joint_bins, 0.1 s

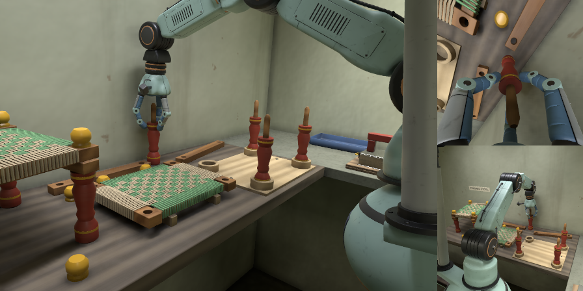R joints -12 47 58 -3 63 5, 633 138 125, 7 0 -100, 99 14 7, 37, tips 0 -27 147, 23 13 147, -23 14 147. Torso joints 252. Base. Camera -198 674 322, 69 -68 -25, -69 -72 5

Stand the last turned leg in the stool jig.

128 128 128 128 128 128 36 128 131 126 125 125 126 132 126 126 128 128 128 128
